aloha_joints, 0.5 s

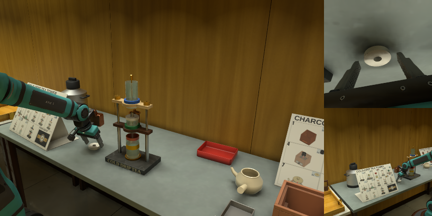R joints 2 -19 138 0 35 -1, 510 -15 30, 43 -1 -90, 3 100 0, 81. Base. Camera -437 -763 610, 88 35 -32, 37 -93 1
[0.036, -0.333, 2.408, 0.007, 0.616, -0.016, 0.74, 0.000, 0.000, 0.000]

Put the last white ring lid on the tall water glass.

[0.035, -0.323, 2.417, 0.007, 0.587, -0.015, 0.38, 0.000, 0.000, 0.000]
